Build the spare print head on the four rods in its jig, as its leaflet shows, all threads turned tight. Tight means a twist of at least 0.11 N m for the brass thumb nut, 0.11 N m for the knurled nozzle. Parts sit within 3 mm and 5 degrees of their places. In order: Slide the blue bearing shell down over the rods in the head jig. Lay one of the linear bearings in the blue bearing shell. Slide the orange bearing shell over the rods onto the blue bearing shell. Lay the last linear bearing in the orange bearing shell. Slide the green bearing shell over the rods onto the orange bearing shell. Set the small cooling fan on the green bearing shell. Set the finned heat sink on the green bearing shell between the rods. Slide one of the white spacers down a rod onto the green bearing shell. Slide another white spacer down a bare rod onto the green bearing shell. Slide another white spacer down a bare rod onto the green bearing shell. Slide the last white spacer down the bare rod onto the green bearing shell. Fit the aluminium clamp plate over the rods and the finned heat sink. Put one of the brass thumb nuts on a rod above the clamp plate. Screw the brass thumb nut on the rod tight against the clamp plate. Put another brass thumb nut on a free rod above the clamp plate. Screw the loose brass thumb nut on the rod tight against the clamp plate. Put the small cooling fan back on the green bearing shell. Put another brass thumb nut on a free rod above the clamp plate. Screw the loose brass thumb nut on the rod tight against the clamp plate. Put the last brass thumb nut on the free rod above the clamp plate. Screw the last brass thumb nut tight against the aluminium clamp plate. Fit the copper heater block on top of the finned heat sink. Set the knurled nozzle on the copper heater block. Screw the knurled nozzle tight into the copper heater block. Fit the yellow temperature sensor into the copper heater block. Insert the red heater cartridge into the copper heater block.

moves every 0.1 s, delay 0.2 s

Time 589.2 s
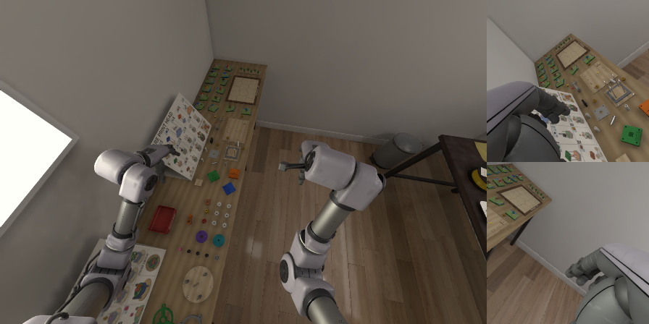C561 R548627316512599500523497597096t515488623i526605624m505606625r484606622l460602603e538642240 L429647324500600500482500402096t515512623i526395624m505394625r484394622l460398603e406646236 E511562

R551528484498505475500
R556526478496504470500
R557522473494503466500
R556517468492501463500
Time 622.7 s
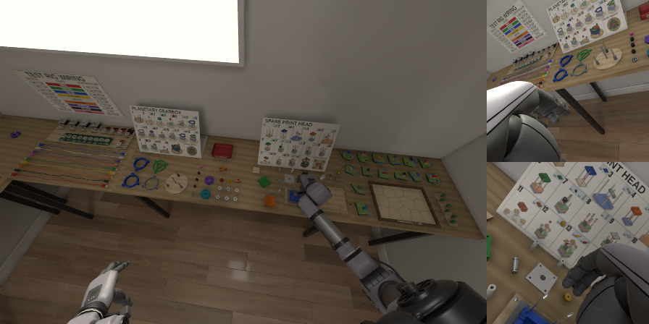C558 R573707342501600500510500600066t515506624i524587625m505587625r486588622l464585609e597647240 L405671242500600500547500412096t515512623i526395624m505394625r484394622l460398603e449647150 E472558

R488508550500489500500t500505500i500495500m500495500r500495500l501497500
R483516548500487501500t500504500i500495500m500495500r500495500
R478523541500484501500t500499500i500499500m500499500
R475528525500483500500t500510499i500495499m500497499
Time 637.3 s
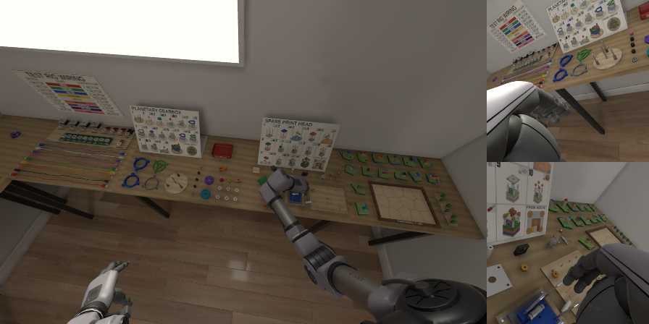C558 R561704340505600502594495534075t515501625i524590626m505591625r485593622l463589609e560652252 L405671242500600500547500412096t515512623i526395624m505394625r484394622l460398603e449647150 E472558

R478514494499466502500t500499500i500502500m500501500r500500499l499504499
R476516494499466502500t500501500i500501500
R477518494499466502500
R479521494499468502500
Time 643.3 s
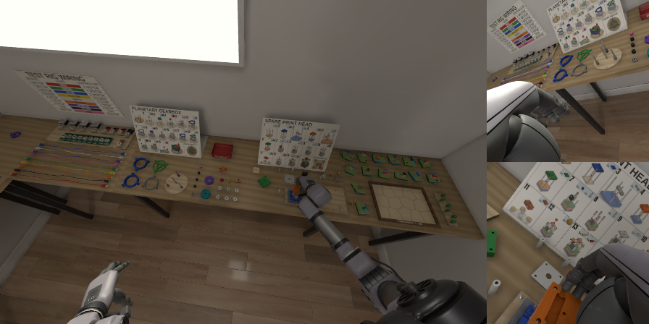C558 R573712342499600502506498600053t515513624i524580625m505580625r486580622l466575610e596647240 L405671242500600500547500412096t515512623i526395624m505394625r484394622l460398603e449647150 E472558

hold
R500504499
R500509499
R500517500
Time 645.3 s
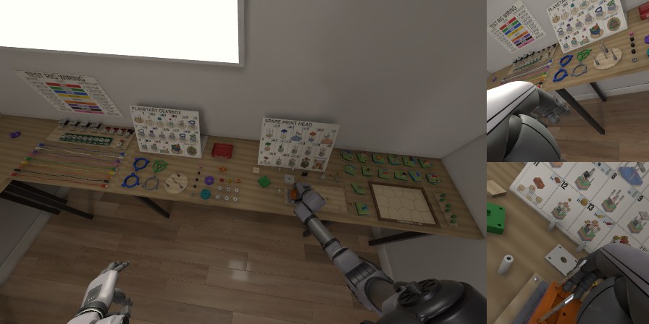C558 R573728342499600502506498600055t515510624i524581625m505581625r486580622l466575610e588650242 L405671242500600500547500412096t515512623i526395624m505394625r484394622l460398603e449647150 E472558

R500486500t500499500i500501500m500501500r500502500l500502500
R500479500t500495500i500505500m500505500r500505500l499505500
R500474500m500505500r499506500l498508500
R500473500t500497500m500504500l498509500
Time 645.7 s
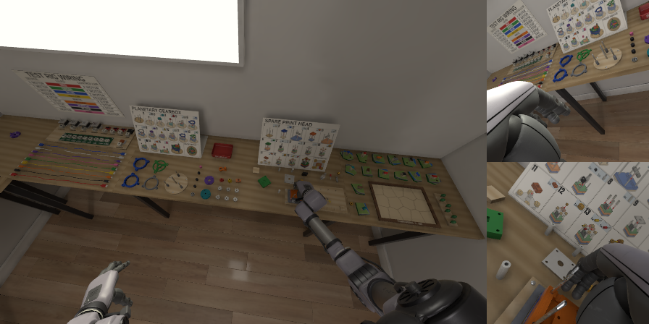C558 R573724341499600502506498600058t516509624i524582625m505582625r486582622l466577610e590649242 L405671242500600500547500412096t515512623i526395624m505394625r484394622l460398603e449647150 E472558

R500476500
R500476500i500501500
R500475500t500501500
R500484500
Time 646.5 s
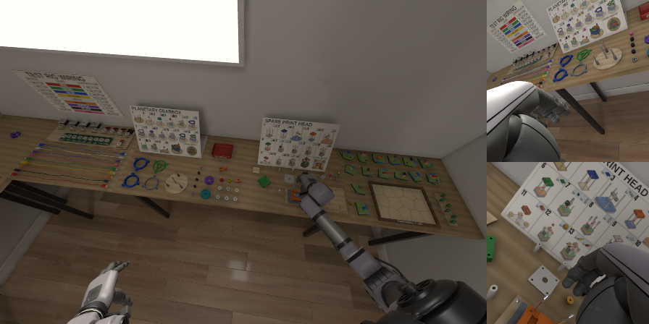C558 R573707342499600502506498600066t515506624i524587625m505587625r486587622l463588610e599646240 L405671242500600500547500412096t515512623i526395624m505394625r484394622l460398603e449647150 E472558

R504497494500489500500t500505500i499494500m500495500r500495500l501496500
R508495488500479500500m500495500l501493500
R512497484500471500500t500505500i499495500m500495500r500495500l501497500
R513500482499466500500t500504500i500496500m500495500r500495500l501497500
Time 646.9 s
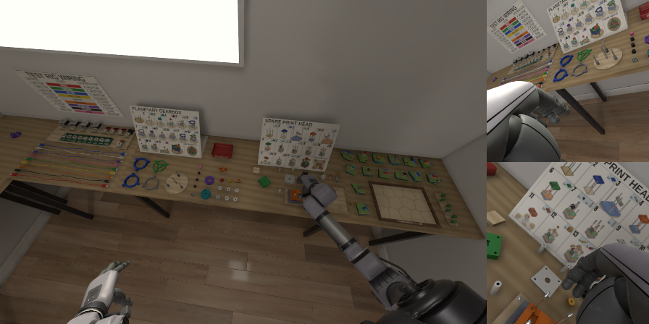C558 R574707341499600502499498600061t515508624i524585625m505585625r486585622l464585610e602645239 L405671242500600500547500412096t515512623i526395624m505394625r484394622l460398603e449647150 E472558

R513502480499463500500t499504500i500497500l501497500
R514503479500462500500t500504500i500497500m500499500
R514504479500462501500t501516498i499491499m500496499
R514504480499463501500t500501500i500499500m500499500
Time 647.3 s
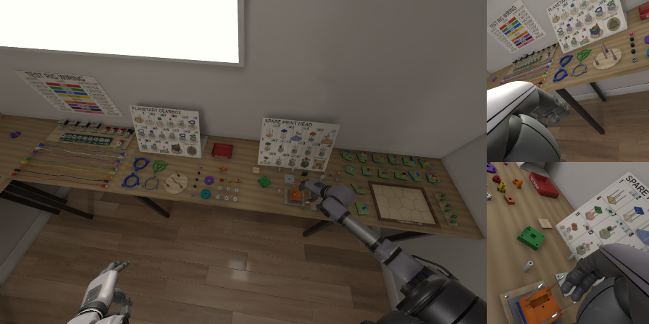C558 R579707332499600501448499585049t515514624i523578625m505578625r486579622l465579610e620633240 L405671242500600500547500412096t515512623i526395624m505394625r484394622l460398603e449647150 E472558

R514504481499464500500i500502500
R514504480499463500500
R513504479499462500500i500502500m500501500
R512504480499462501500
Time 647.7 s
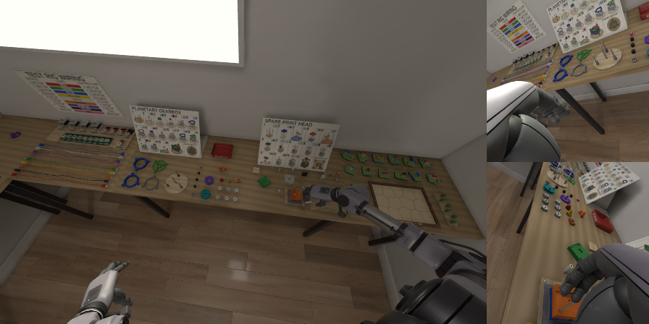C558 R586709323500600500411500546044t515518624i523576625m505577625r486578622l465578610e631619248 L405671242500600500547500412096t515512623i526395624m505394625r484394622l460398603e449647150 E472558

R513505480499463501500
R514505480500463501500
R513506480500463500500
R513507479499462500500
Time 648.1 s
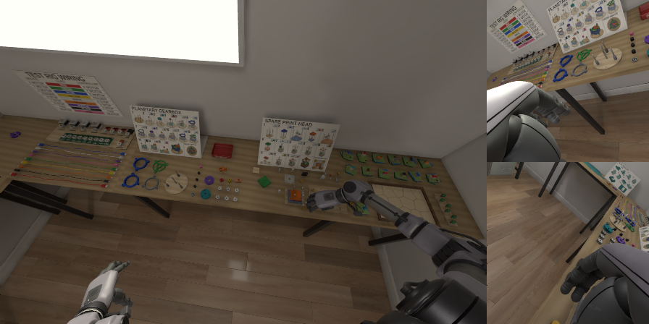C558 R591711315499600500400499493047t515516624i523578625m505578625r486578622l465578610e631617254 L405671242500600500547500412096t515512623i526395624m505394625r484394622l460398603e449647150 E472558

R514506479499462499500
R514506480499463499500
R514507480500462499500
R513507480500463500500
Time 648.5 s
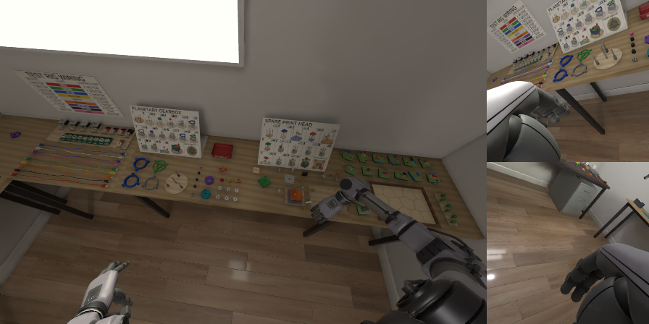C558 R597713306500600500419500441047t515516624i523578625m505578625r486578622l465578610e626622256 L405671242500600500547500412096t515512623i526395624m505394625r484394622l460398603e449647150 E472558

R512506482499467499500
R511505484499472499500
R508504488500478499500
R506503491500484499500
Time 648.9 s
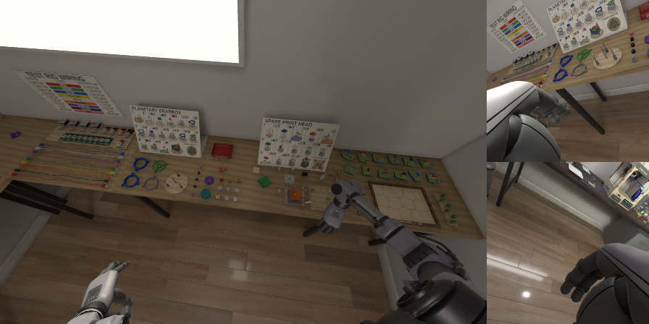C558 R602716298499600500458500409047t515516624i523578625m505578625r486578622l465578610e621629253 L405671242500600500547500412096t515512623i526395624m505394625r484394622l460398603e449647150 E472558

hold
R500500499500498500500
R500500500
hold
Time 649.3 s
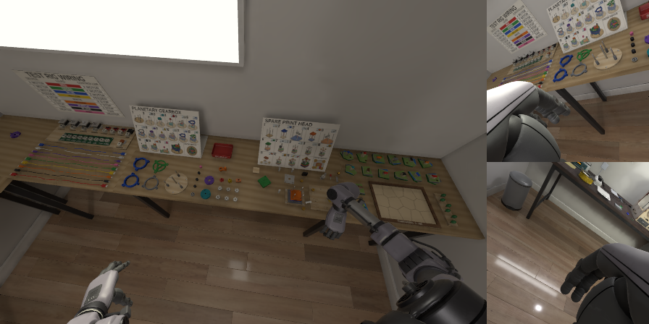C558 R604717295500600500476500403047t515516624i523578625m505578625r486578622l465578610e619631250 L405671242500600500547500412096t515512623i526395624m505394625r484394622l460398603e449647150 E472558

R500500500
B503495500
B510487500
B517478500
B524470500
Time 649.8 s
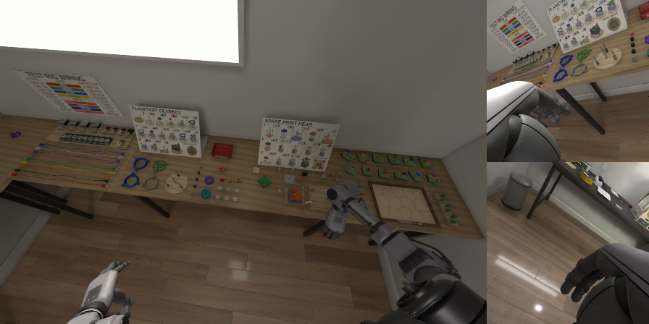C558 R604717295500600500476500403047t515516624i523578625m505578625r486578622l465578610e619631251 L405671242500600500547500412096t515512623i526395624m505394625r484394622l460398603e449647151 E472558

B529463500
B534457499
B537452499
B540449500
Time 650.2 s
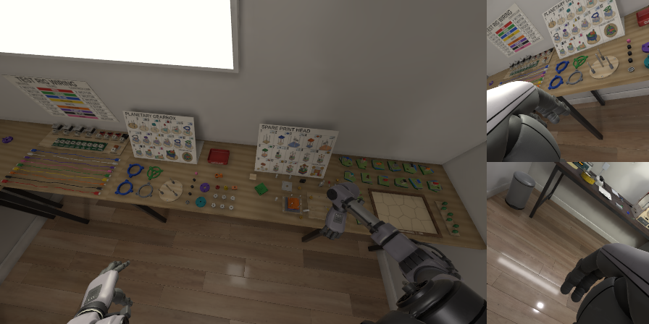C557 R604719296500600500475500403047t515516624i523578625m505578625r486578622l465578610e620634254 L405673246500600500546500411096t515512623i526395624m505394625r484394622l460398603e449649156 E472558

B542446500
B541448499
B540448499
B537453500
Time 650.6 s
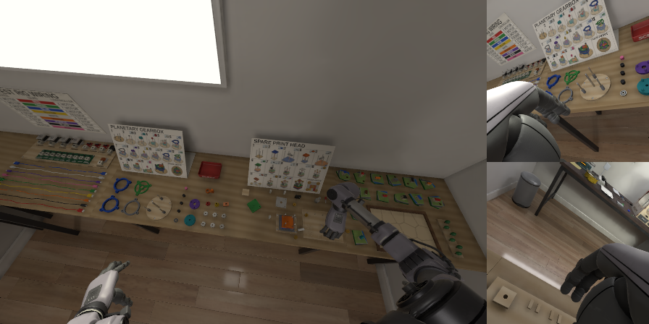C557 R611716298500600500477500403047t515516624i523578625m505578625r486578622l465578610e626631253 L411670244500600500548500412096t515512623i526395624m505394625r484394622l460398603e456646152 E472558

B533458500
B529463500
B523471500
B516478500
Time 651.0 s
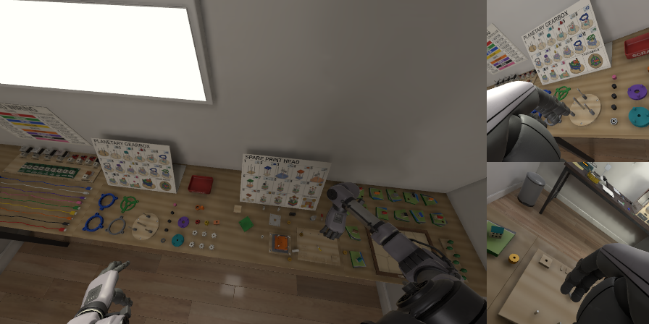C558 R604719297500600500476500403047t515516624i523578625m505578625r486578622l465578610e618634252 L404673245500600500547500412096t515512623i526395624m505394625r484394622l460398603e448649153 E472558

B509488500
hold
hold
hold
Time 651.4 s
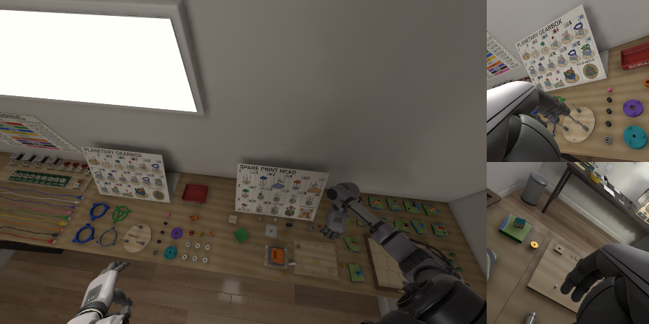C558 R605717294500600500476500403047t515516624i523578625m505578625r486578622l465578610e619632249 L405672241500600500547500412096t515512623i526395624m505394625r484394622l460398603e450648149 E472558

hold
hold
hold
R499515501
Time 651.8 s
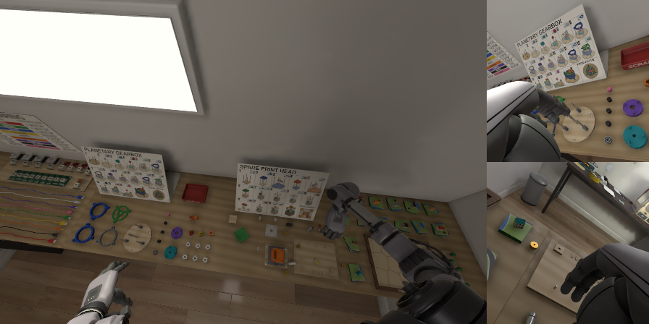C558 R604717293500600500476500403047t515516624i523578625m505578625r486578622l465578610e619632249 L405671240500600500547500412096t515512623i526395624m505394625r484394622l460398603e449648149 E472558

R497527502
R496521501
R499507500
hold
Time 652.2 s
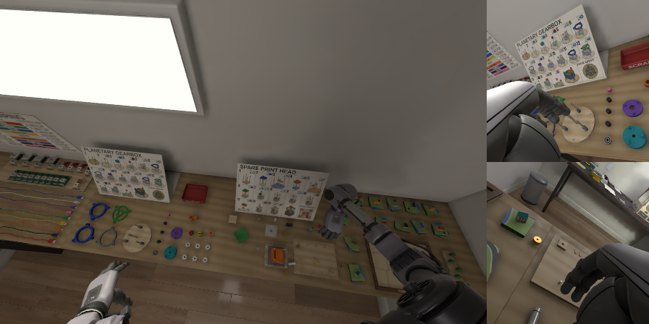C558 R604723294500600500476500403047t515516624i523578625m505578625r486578622l465578610e614636250 L405671240500600500547500412096t515512623i526395624m505394625r484394622l460398603e449648149 E472558

hold
hold
hold
R506520500500501500500
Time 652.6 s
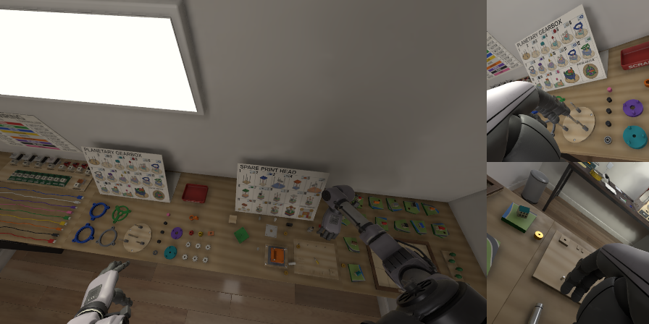C558 R603725294500600500476500403047t515516624i523578625m505578625r486578622l465578610e612638250 L405671240500600500547500412096t515512623i526395624m505394625r484394622l460398603e449648149 E472558

R511537499500503500500
R506529498
hold
R501501500
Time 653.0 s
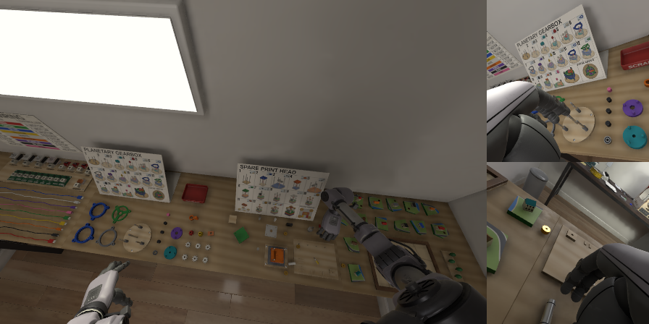C558 R606733294500600500474500403047t515516624i523578625m505578625r486578622l465578610e606641252 L405671240500600500547500412096t515512623i526395624m505394625r484394622l460398603e449648149 E472558

hold
hold
hold
Rt500504500i500497500m500496500r500497500l500499500
Rt500507500i499494500m500493500r501493500l501495500
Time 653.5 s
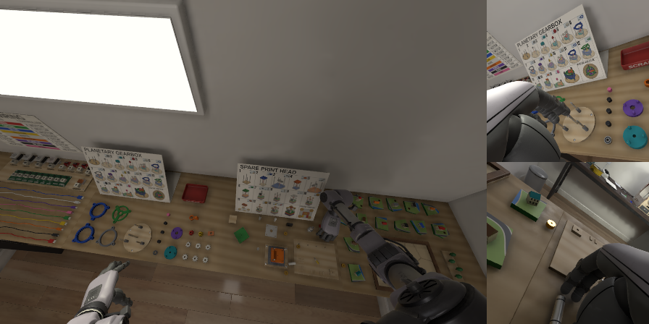C558 R606735293500600500474500403047t515516624i523578625m505578625r486578622l465578610e604641253 L405671240500600500547500412096t515512623i526395624m505394625r484394622l460398603e449648149 E472558

Rt500510500i499491500m500490500r501490500l502492500
Rt500510500i499490500m500495500r501490500l502491499
Rt500504500i500496500m500495500r500495500l501495500
Ri500499500m500499500r500496500l501496500
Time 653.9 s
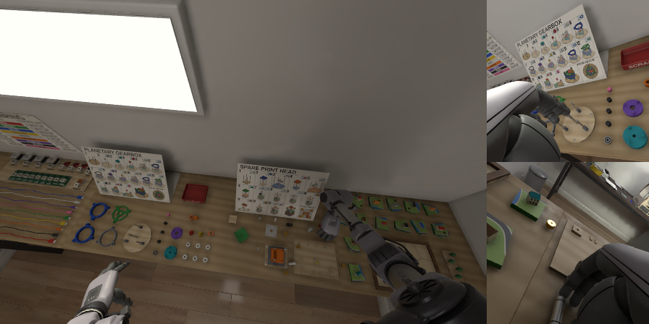C558 R606735293500600500474500403034t515523624i523572625m505571625r487572622l466573610e604641253 L405671240500600500547500412096t515512623i526395624m505394625r484394622l460398603e449648149 E472558

Rt501509497i500496498m500498499l501497500
Rt502515496i499492498m500498499
Rt502516496i499490498m500497499
Ri499488497m500497499r500499500l500499500
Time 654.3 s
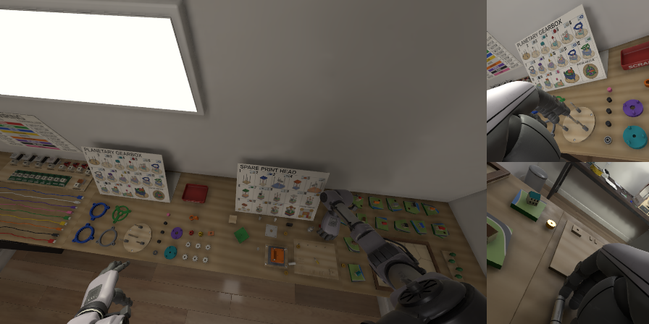C558 R606735293500600500474500404029t515525624i523571625m505567625r488565622l468566610e604641253 L405671240500600500547500412096t515512623i526395624m505394625r484394622l460398603e449648149 E472558

Ri499486497m500497499r500498500l500498500
hold
Rl500498500
R499491501500503500500
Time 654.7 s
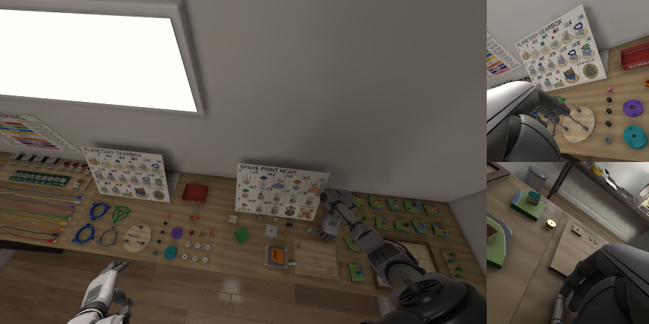C558 R606735293500600500474500404024t514528624i523572625m505563624r488563622l468564609e604641253 L405671240500600500547500412096t515512623i526395624m505394625r484394622l460398603e449648149 E472558

R496474501500510500500
R493465500499520500500
R487467500499530501500
R482474501499537501500
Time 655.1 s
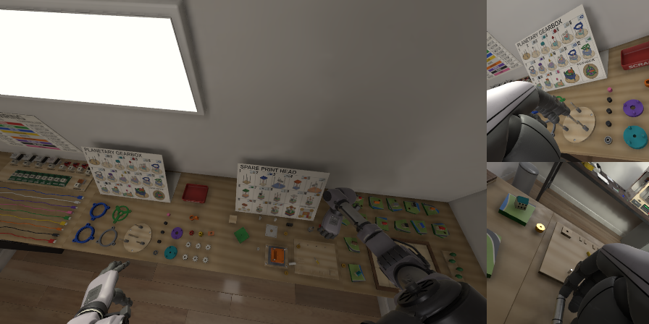C558 R605729294500600500464500407024t514528624i523572626m505562623r488562622l469563609e610639251 L405671240500600500547500412096t515512623i526395624m505394625r484394622l460398603e449648149 E472558

R482480500499540501500
R482483500499541502500
R482485500499541502500
R482487501500540502500
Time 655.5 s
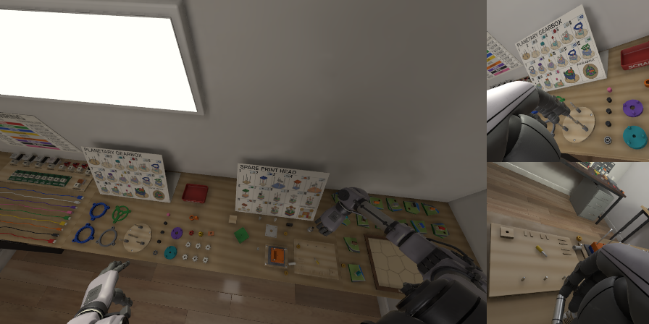C558 R598718294500600499421500438024t514528624i523572626m505562623r488562622l469563609e626625248 L405671240500600500547500412096t515512623i526395624m505394625r484394622l460398603e449648148 E472558

R482489501500540502500
R482490500500541502500
R482491500500541501500
R484492500501537501500
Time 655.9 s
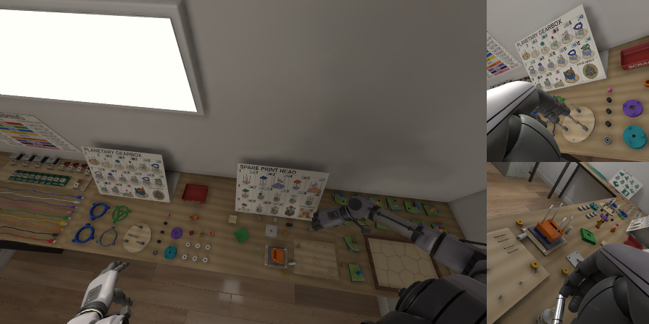C558 R590713294498600499400498493024t514528624i523572626m505562623r488562622l469563609e637611246 L405671240500600500547500412096t515512623i526395624m505394625r484394622l460398603e449648148 E472558

R485493501502533502500
R486493501502529502500t504514496i499486497
R486494501501527501500
R486494501501528501500
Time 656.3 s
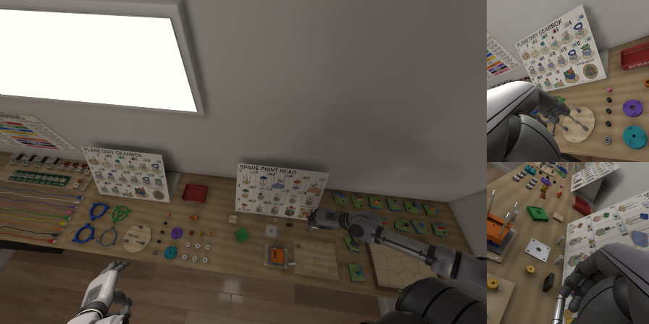C558 R584710294496600501410496543024t514528624i523572626m505562623r488562622l469563609e641606238 L405671240500600500547500412096t515512623i526395624m505394625r484394622l460398603e449648148 E472558

R487495501502529500500
R486495500502533500500
R483494500502536500500
R482494501502539500500
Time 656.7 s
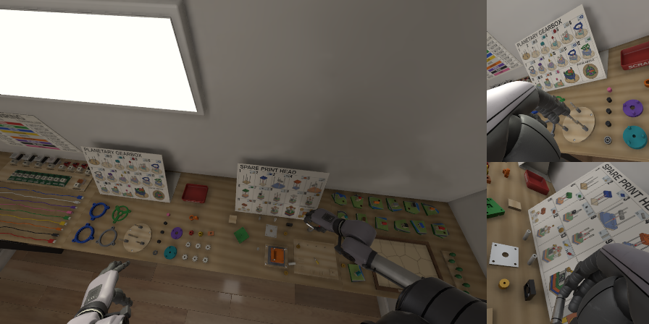C558 R578707295497600503435495576024t515528624i523572626m505562623r488562622l469563609e634616218 L405671240500600500547500412096t515512623i526395624m505394625r484394622l460398603e449648149 E472558

R481494502502540500500
R486496501502529500500
R494498501501513500500
hold
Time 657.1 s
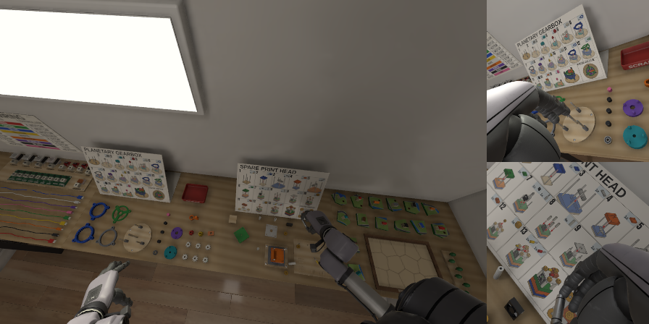C558 R570704295498600507485493599024t515528624i523572626m505562623r488562622l469563609e613632200 L405671240500600500547500412096t515512623i526395624m505394625r484394622l460398603e450648149 E472558

hold
hold
hold
R494499500500512500500t502513497
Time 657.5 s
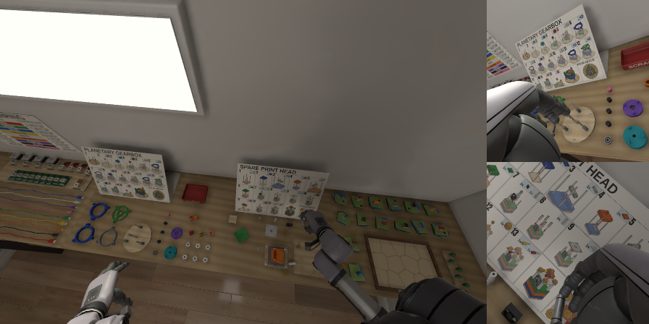C558 R570704295499600507490493599024t515528624i523572626m505562623r488562622l469563609e607635197 L405671240500600500547500412096t515512623i526395624m505394625r484394622l460398603e450648149 E472558

R489497500501523500500
R487497500501523500500
R492498500500517499500
R497499501500509499500
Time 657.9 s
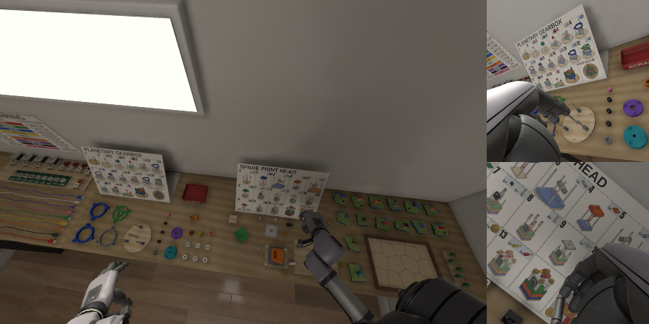C558 R567704295500600508511492599024t515528624i523572626m505562623r488562622l469563609e598638194 L405671240500600500547500412096t515512623i526395624m505394625r484394622l460398603e450648149 E472558

hold
hold
hold
B499501500
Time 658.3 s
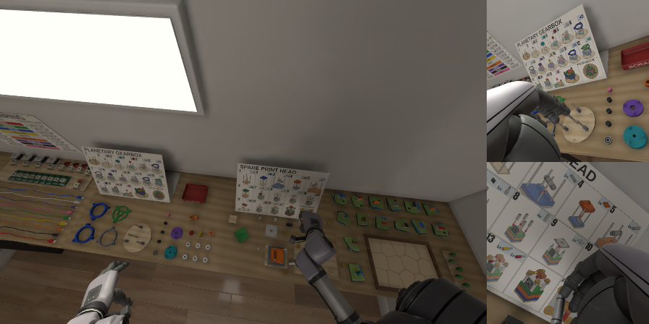C558 R566703295502600508523492597024t515527624i523572626m505562623r488562622l469563609e588641193 L405671240500600500547500412096t515512623i526395624m505394625r484394622l460398603e450648149 E472558

B497508500
R500500499 B493521500
B488535500
B484546500
B481553500
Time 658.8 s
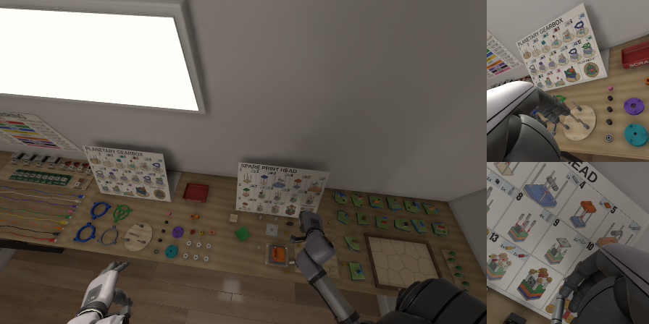C558 R565703294502600508522492597024t515528624i523572626m505562623r488562622l469563609e587641191 L404672239500600500547500412096t515512623i526395624m505394625r484394622l460398603e448648147 E472558

B481554499
B482550499
B485542500
B489531500
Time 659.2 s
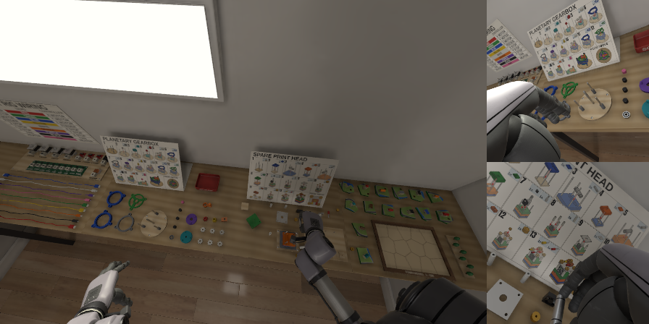C558 R563705293502600508522492597024t515527624i523572626m505562623r488562622l469563609e585643191 L402674238500600500547500412096t515512623i526395624m505394625r484394622l460398603e446650147 E472558

B494516500
hold
hold
hold
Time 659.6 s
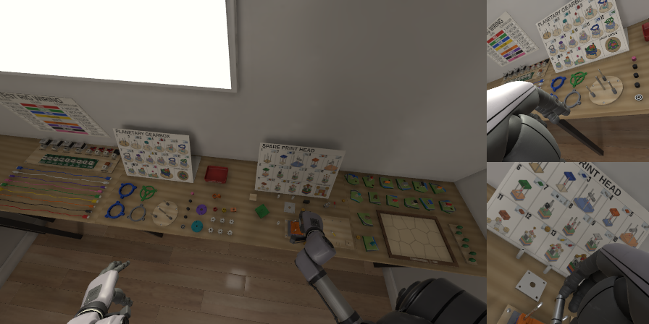C557 R564699299502600508524492597024t515527624i523572626m505562623r488562622l469563609e586637196 L403667245500600500546500411096t515512623i526395624m505394625r484394622l460398603e447643153 E472558

hold
hold
R500502500
R499510500
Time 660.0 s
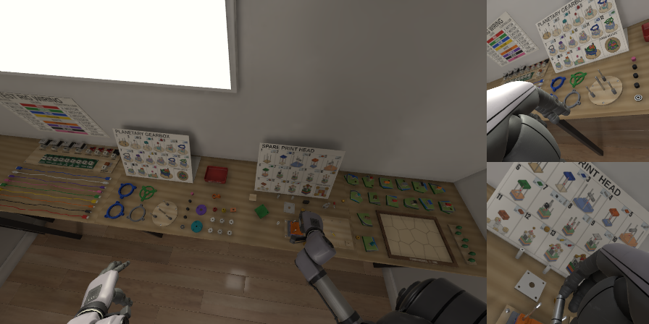C557 R565699299502600508523492597024t515527624i523572626m505562623r488562622l469563609e586637196 L404667246500600500546500411096t515512623i526395624m505394625r484394622l460398603e447643154 E472558

R498517500
R498513500
R500505500
hold
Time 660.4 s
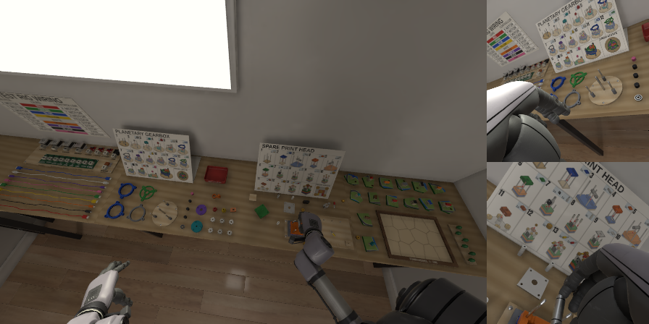C557 R565703299502600508523492597024t515527624i523572626m505562623r488562622l469563609e586637197 L404667246500600500546500411096t515512623i526395624m505394625r484394622l460398603e447643154 E472558

R500500500
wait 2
Ri499485496r500504500l499505500
Rr500505500l499506501
Rr499507502l499506501
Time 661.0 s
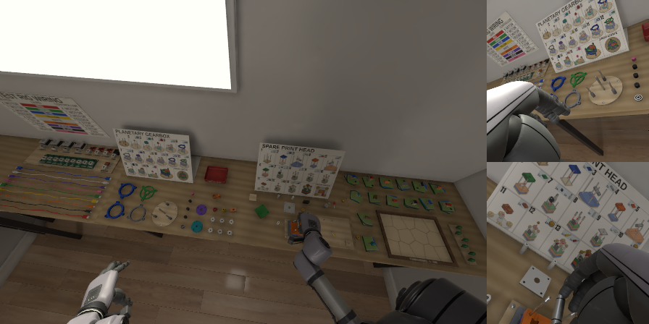C557 R565704299502600508523492597024t515527624i523572626m505562623r488562622l469563609e585638197 L404667246500600500546500411096t515512623i526395624m505394625r484394622l460398603e447643154 E472558

Rr499507502l499506500
Rr499507501l499506500
Rr499508501l499506500
Rr499508501l499506500
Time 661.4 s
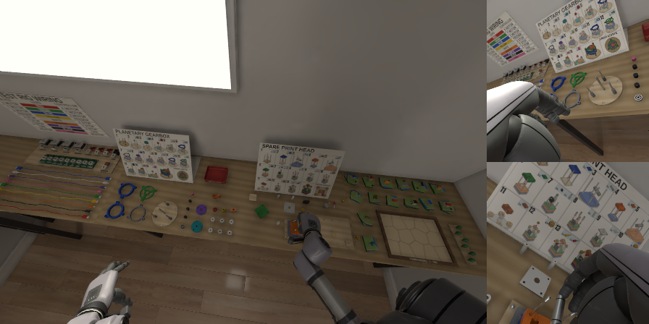C557 R565704299502600508523492597025t515527624i523571625m505562623r487570623l467570610e585638197 L404667246500600500546500411096t515512623i526395624m505394625r484394622l460398603e447643154 E472558

Rr499508501l499506499
Rr499508500l499506499
Rr499508500l499506499
Rr499508500l499506499
